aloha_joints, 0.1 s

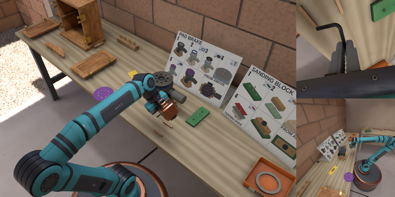R joints 1 -34 130 -26 75 114, 353 -98 121, 16 -42 -89, 92 -27 29, 5. Base. Camera -327 -559 1084, 54 45 -71, 60 -80 -5
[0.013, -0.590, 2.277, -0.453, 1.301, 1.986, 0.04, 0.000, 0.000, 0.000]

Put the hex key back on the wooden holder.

[0.090, -0.561, 2.289, -0.330, 1.297, 2.313, 0.00, 0.000, 0.000, 0.000]
